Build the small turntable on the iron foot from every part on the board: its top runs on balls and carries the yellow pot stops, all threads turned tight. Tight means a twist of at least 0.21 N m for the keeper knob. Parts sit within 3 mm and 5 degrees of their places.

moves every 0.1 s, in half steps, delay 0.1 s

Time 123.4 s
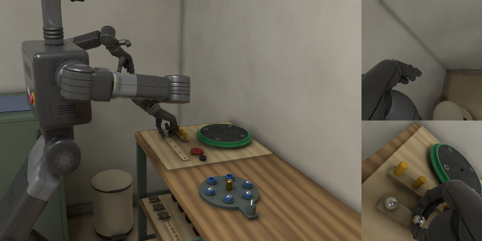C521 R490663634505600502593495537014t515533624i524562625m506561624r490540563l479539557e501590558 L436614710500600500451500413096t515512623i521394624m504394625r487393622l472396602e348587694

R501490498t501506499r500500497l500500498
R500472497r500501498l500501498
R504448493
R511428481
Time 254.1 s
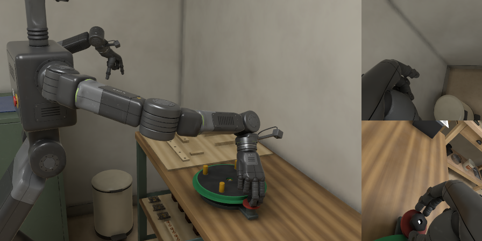C521 R559653493500600499520499402033t515523624i524571625m505571625r490540561l479540556e489587476 L424614706500600500451500413072t515512623i516394624m506456574r490460566l479461559e337592689

R497498500502382501500r500499503l500500502
R499498502500382500500r500500502
R499498502501382498500
R500498500501394498500t500504500i500496500m500496500r500501501l501500501
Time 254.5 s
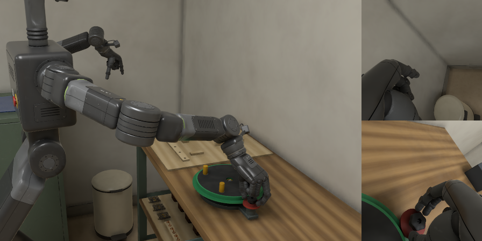C521 R559653493499600499585500448034t515523624i524571625m506571625r490540565l478540558e477583459 L424614705500600500451500413072t515512623i516394624m506456574r490460566l479461559e337592689

R500496500501416498500t500509500i500491500m500490500
R502498501503444500500t501506500i500498500m500498500
R503498500503472500500t502516496i499493498m500494498r500500498l500500498
Rt503527489i498487495m499489494r500500497
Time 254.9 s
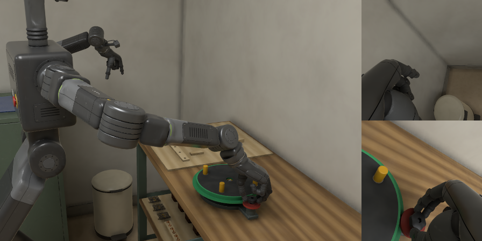C521 R559653492500600499600500506024t515528624i524567626m506566625r490540566l479540559e470581452 L424614705500600500451500413072t515512623i516394624m506456574r490460566l479461559e337592689

Rt503530487i498484495m499486494l500500497
Rt503531487i498483494m500486494r500500497
R503496503500504500500r500500497l501501498
R503498503500532500500m500487495r500500497l501501498e511496509
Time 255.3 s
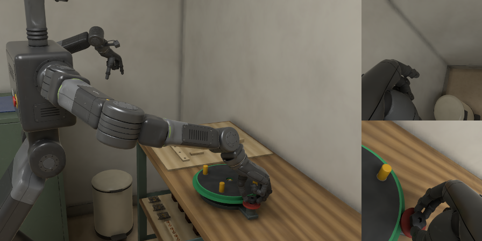C521 R559653492500600500599500510020t516530623i524566625m506564624r490540562l479540556e470581452 L424614705500600500451500413072t515512623i516394624m506456574r490460566l479461559e337592689

R502498504500564500500t503531487r500500497l500501498
R502498501500588500500
R502498501498604499500i497484495r500501497l500500498
R503498500497614500500
